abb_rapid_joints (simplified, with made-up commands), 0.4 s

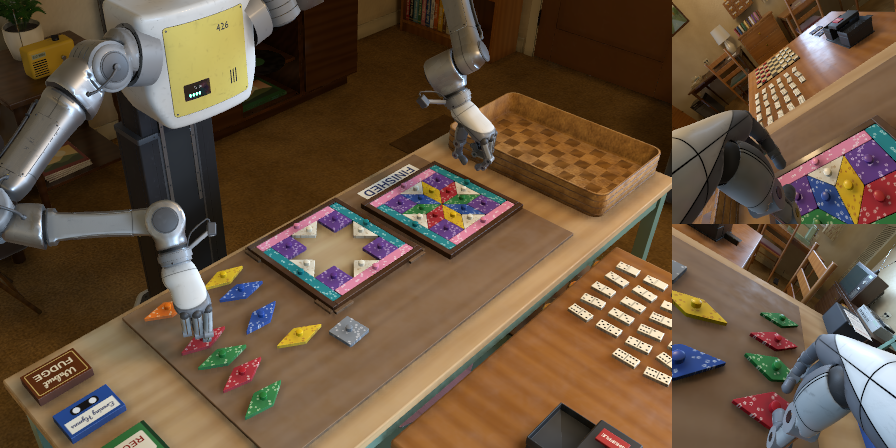R joints 15 65 -44 129 18 -78 83, 524 -358 40, 0 0 -100, 94 -34 0, 10, tips 17 32 123, 18 70 124, 7 47 80, -11 43 71. L joints 101 78 -122 104 -117 33 -109, 616 368 142, 0 0 -100, -100 -9 0, 11, tips 17 -32 122, 18 -70 124, 7 -47 80, -11 -44 71. Torso joints 709. Base. Camera 1460 -905 1092, -57 56 -60, 70 71 0
T_ROB_R: MoveAbsJ [15.2,65.3,-43.8,128.9,17.7,-78.3,82.9], v10, fine, tool0;
T_ROB_R: g_MoveTo 10.5;
T_ROB_R: Set_thumb [16.5,31.6,122.6];
T_ROB_R: Set_index [18.1,69.8,124.2];
T_ROB_R: Set_middle [6.6,46.7,80.2];
T_ROB_R: Set_ring [-10.8,43.2,71.2];
T_ROB_L: MoveAbsJ [101.3,78.1,-122.4,103.6,-117.4,33.2,-109.4], v10, fine, tool0;
T_ROB_L: g_MoveTo 10.6;
T_ROB_L: Set_thumb [16.6,-31.8,122.4];
T_ROB_L: Set_index [17.9,-70.0,124.0];
T_ROB_L: Set_middle [6.9,-47.1,79.9];
T_ROB_L: Set_ring [-11.1,-43.7,70.9];
Set_torso [709.1];
Set_base [0.0,0.0,0.0];

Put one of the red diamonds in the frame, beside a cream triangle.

T_ROB_R: MoveAbsJ [14.3,63.3,-45.0,126.7,14.5,-77.5,83.1], v50, fine, tool0;
T_ROB_R: g_MoveTo 0.8;
T_ROB_R: Set_thumb [17.8,39.1,122.6];
T_ROB_R: Set_index [19.0,62.2,124.2];
T_ROB_R: Set_middle [6.3,46.8,79.6];
T_ROB_L: g_MoveTo 11.0;
T_ROB_L: Set_thumb [16.9,-31.9,122.4];
T_ROB_L: Set_index [17.9,-69.6,123.9];
T_ROB_L: Set_middle [6.9,-47.4,79.6];
T_ROB_L: Set_ring [-11.0,-43.9,70.5];
Set_base [0.0,-0.1,0.0];
